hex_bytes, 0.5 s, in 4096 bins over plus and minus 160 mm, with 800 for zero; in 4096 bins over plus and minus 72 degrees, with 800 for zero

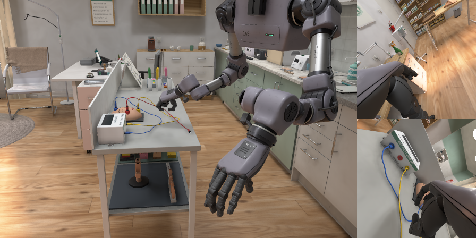R -64 465 1483, -10 90 43, -99 -13 3, 8, tips 16 30 108, 22 63 109, 5 43 74, -11 40 66, -27 37 60. L 122 375 555, 0 100 0, 84 0 55, 96, tips 15 12 123, 26 -105 124, 5 -106 125, -16 -106 122, -40 -102 103. Base. Camera 559, 0 33 94, 100 -1 0

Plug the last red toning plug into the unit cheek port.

A1A3178BF8E0AFB816E9C800800800800800800800800800800800800800800800800800800800800800000800800800800800800800800800800800800800800800800800800
